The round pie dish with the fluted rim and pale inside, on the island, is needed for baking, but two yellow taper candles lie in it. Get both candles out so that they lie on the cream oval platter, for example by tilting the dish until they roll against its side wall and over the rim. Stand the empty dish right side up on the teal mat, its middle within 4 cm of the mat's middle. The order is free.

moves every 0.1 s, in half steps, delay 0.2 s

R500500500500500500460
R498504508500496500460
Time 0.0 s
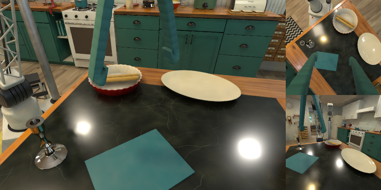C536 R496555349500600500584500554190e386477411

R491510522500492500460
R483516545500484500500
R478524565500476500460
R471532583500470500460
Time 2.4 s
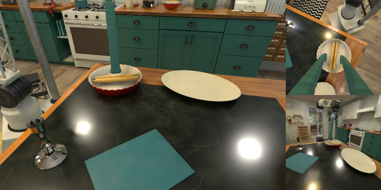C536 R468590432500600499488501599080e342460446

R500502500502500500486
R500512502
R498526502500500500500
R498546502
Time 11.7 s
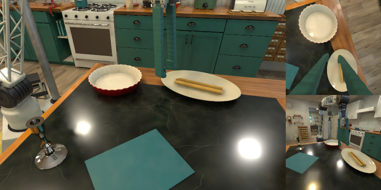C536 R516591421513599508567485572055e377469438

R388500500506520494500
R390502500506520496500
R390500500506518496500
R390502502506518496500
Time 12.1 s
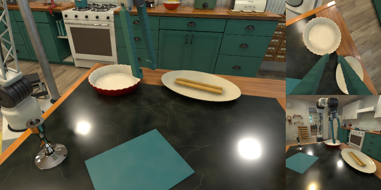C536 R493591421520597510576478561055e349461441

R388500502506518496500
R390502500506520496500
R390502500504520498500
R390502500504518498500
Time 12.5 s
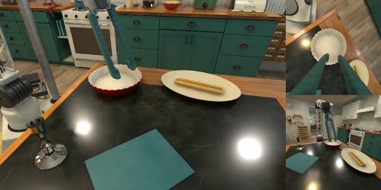C536 R470592422527595512582470549055e322458448

R390502500504518496500
R394502500506518496500
R398502502504516498500
R420502500502514500500
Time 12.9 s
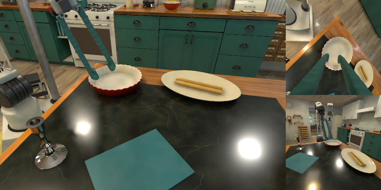C536 R449592422533593512586464537055e297460458

R442500501502510502500
R468502498
R488502499500502504500
hold
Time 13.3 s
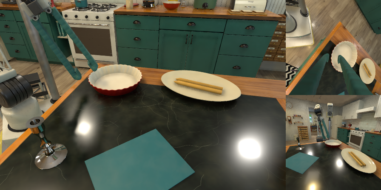C536 R434593422537592512588461528055e284463467

hold
hold
hold
hold
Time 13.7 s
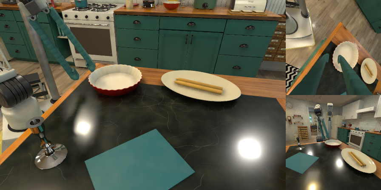C536 R433593422536593511588462528055e284462466

hold
hold
R506516502500500500467
R512532503
R518542505
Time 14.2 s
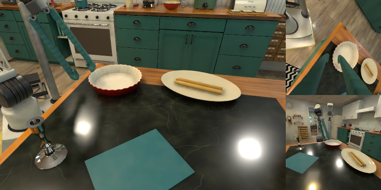C536 R433594422536593511588463528055e285462465

R518542505
R518544505
R516542505
R514538505
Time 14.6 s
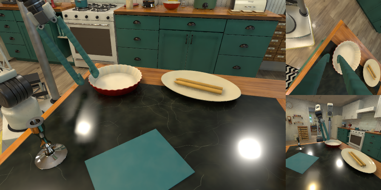C536 R437603423535593511589463528037e290461462

R512532503
R508518502
hold
hold
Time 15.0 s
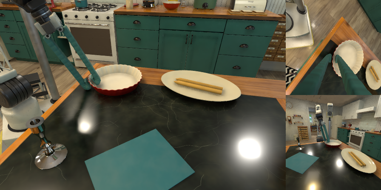C536 R440609424535593511589463528022e294460459

R500502500500500500479
hold
hold
hold
hold
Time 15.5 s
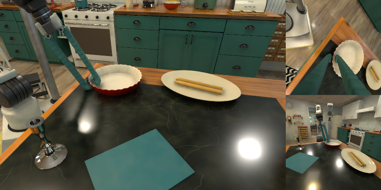C536 R440609424535593511589463528021e294460459

hold
hold
hold
R500500500500498500500
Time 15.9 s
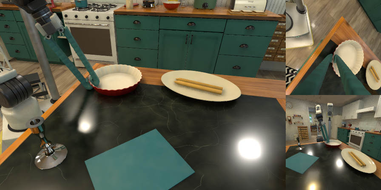C536 R440610424536593511589463527005e294460459

hold
R502492500
R504476502498498504500
R510456505498498508500
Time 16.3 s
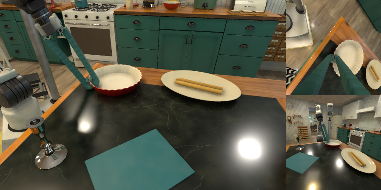C536 R440610424536593511589462527005e294460459

R514440507497498510500
R522430507497496516500
R528424510495496522500
R535426512493498526500
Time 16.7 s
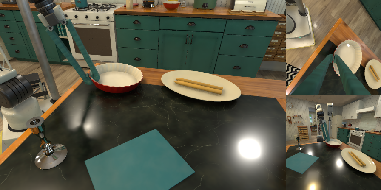C536 R442598425527596507592472528004e297460456

R537430514494498528500
R541434514495498526500
R541434512495500526500
R539430512495500524500
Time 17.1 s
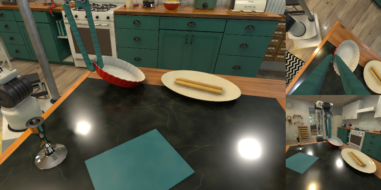C536 R448585427506600501595494530005e321458448

R539424512497500520500
R532426510499500514500
R522442507500500508500
R512464505500500502500
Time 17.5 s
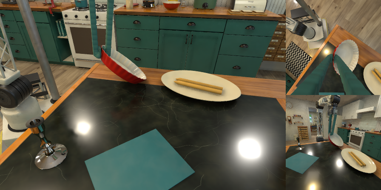C536 R456571429485599494594516530005e346461447

R506474502
R502482500502500496500
R500490500
hold
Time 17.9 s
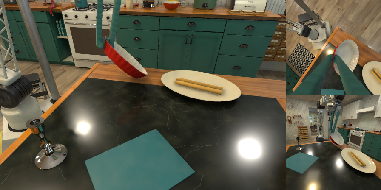C536 R459565430480598493593521530005e351461446

R500494496500502496500
R505494484500506496500
R512494465502510494500
R520492437502518494500
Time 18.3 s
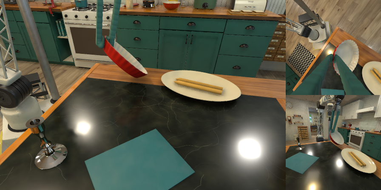C536 R459565429479598493594522528005e352462446

R525492415500526496500
R530496401498532496500
R532496396498532496500
R532494394496532496500
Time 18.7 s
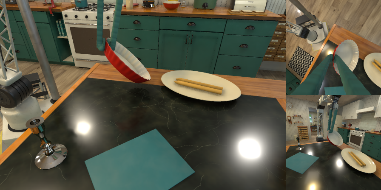C536 R464565412479598499597521511005e360464440

R532494394496532496500
R532494394494534496500
R532494394494534496500
R534492396496532496500
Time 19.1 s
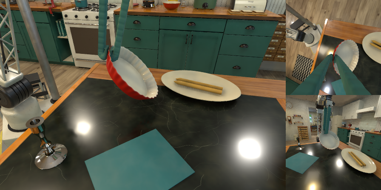C536 R469564393479598504597522490005e372468429

R534494396496532496500
R534494394494534494500
R532494394494534496500
R532494394496532496500
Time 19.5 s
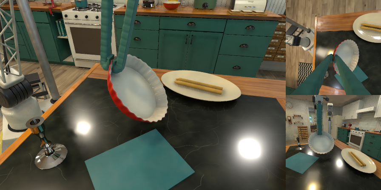C536 R476564370480598509592522466005e384474416

R532496394496532496500
R532494392494534496500
R532496394494534496500
R530506401492530496500
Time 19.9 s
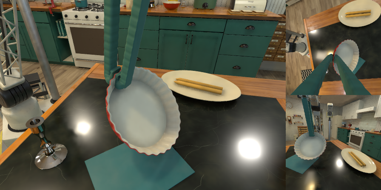C536 R484564345483598514578521442005e395484399

R521518417490526493500
R507534454487516489500
R495546490485508485500
R485548515479502481500
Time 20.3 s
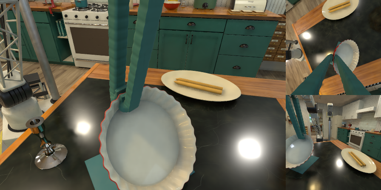C536 R488568328487598514566519428005e399490389

R479546523475500479500
R474540531475498477500
R474538531475498477500
R474542531475498477500
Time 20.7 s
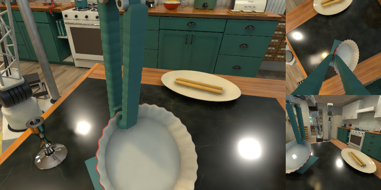C536 R485580330498600502566503425005e380475405

R472550531473498476500
R472558533475498479500
R474560531479500481500
R479560525485500487500
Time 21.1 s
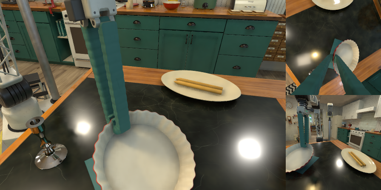C536 R480593336516597482565476428005e357465424

R483554521490498491500
R487546515496498496500
R489536511498498498500
R493524510
